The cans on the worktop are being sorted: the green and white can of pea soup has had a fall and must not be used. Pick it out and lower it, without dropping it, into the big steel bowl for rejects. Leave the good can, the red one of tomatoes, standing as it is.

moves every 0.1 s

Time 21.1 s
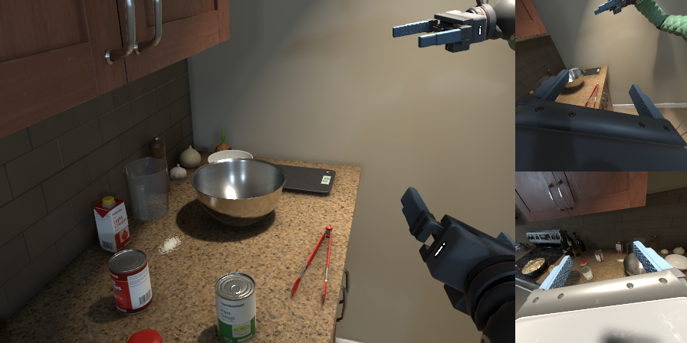C525 R574532471402515489489498599110e724573541 L557567358512507599589543486110e570670241

R501499498 L501499498
R498502494
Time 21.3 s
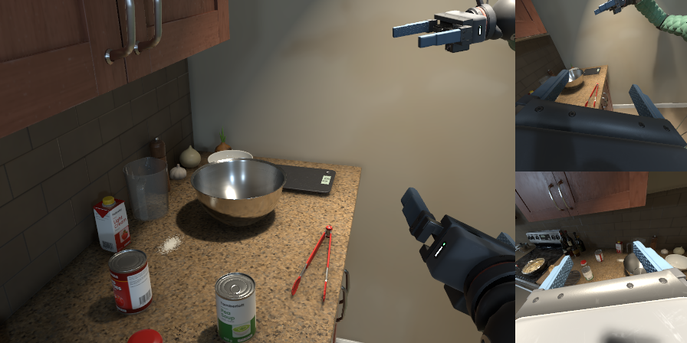C525 R574532471402515489489499599110e724573541 L557567358512507599589543486110e570670241

R493508488500500499500
R487517481500500497500
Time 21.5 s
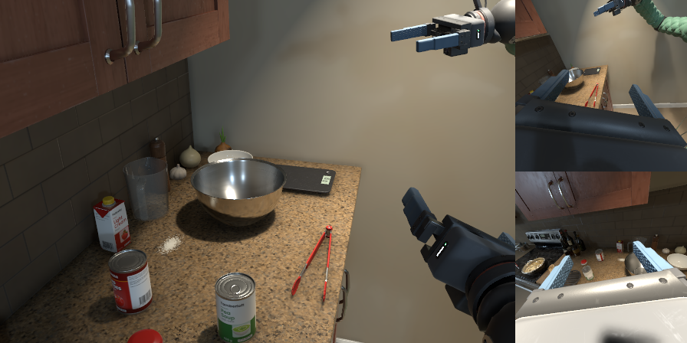C525 R572535468402516489489499599110e720575542 L557566357512507599589543486110e570670241

R482524474501501496500 L500499499
R479528470501501495500
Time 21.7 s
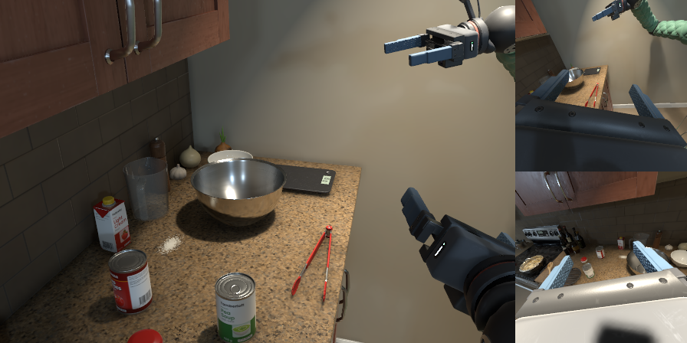C525 R567541462402519490490498599110e709581544 L557567358512507599589543486110e570670241

R476532466500501493500
R475534465501501492500
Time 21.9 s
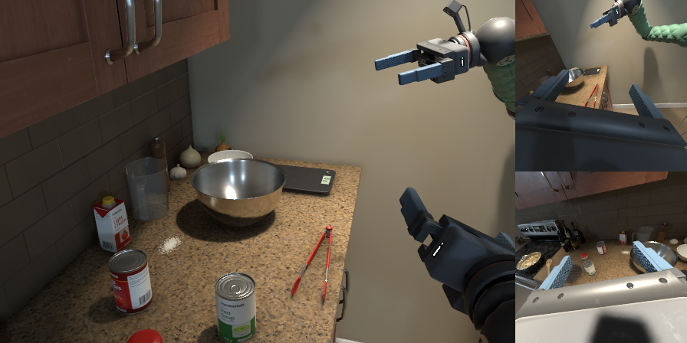C525 R561548456404525491490499600110e694588544 L557567358512507599589543486110e570670241

R475535464501502491500
R476534466501502491500
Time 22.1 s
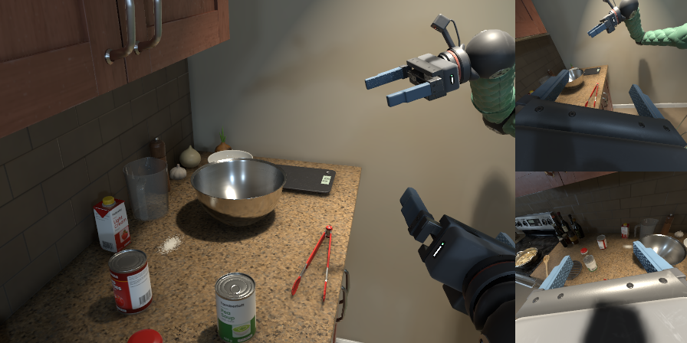C525 R555556449405531492492499600110e677594543 L557567358512507599589543486110e570670241

R475535466501501490500
R474536467501501490500
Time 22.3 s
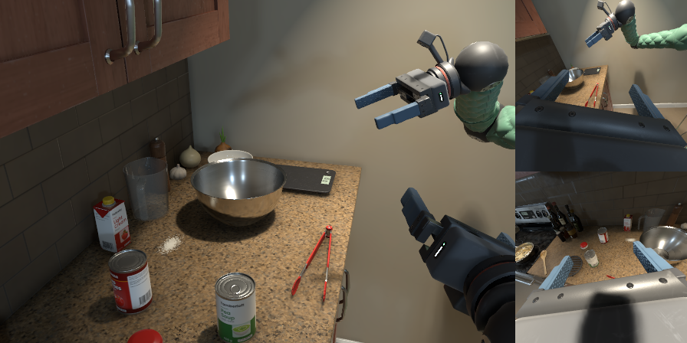C525 R549564442408538493492500600110e663599540 L557566357512507599589543486110e570670241

R474537468500502490500
R474537469500502489500
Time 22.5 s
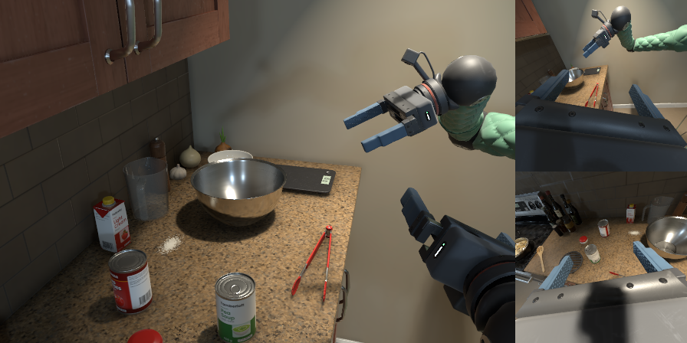C525 R543572436411545494494500600110e651603537 L557567358512507599589543486110e570670241

R473537469501502489500
R473537470501502489500
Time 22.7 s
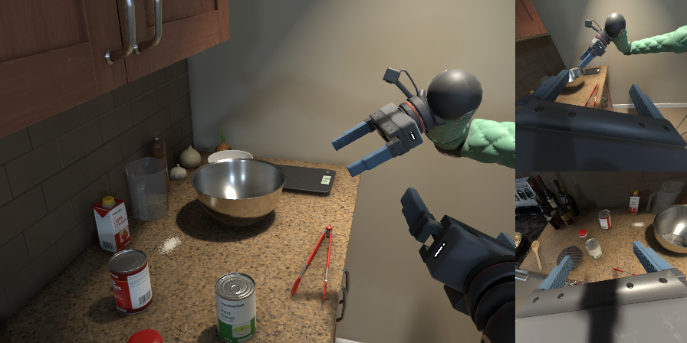C525 R537581429415552496495500600110e639606532 L557567357512507599589543486110e570669241

R473537472501502490500
R472539473501501490500
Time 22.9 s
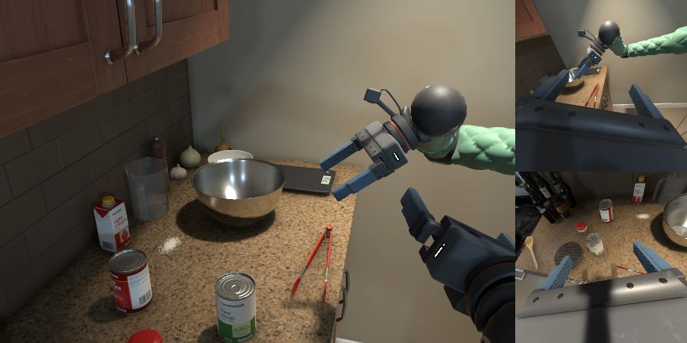C525 R530589424419559497497500600110e630609526 L557567357512507599589543486110e570669241

R473538475501501490500
R472539477500502490500
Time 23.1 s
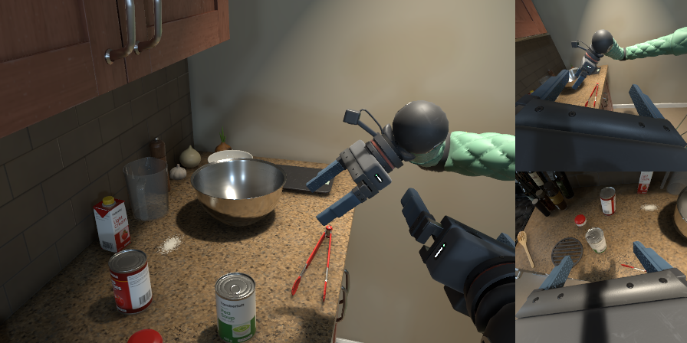C525 R524598418424565498497500600110e622612521 L557567357512507599589543486110e570669241

R471539479500502492500
R470540481501501492500
